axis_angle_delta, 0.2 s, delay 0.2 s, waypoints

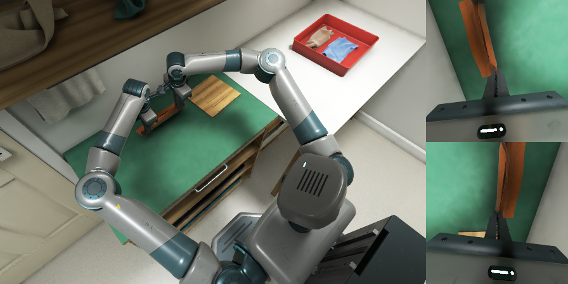R 729 -90 66, 15 0 -99, 99 -1 15, 3. L 717 86 66, 14 0 -99, -99 1 -14, 3. Base. Camera 101 275 903, 38 -36 -85, -68 -74 0

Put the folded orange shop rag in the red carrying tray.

right position: 0.3 -0.1 1.0; rotation: -0.22 -0.97 -0.01 0.8; gripper: 0.5
left position: 0.4 0.0 1.0; rotation: 0.08 -1.00 0.01 0.8; gripper: 0.0
base: 0.0 0.0 0.0
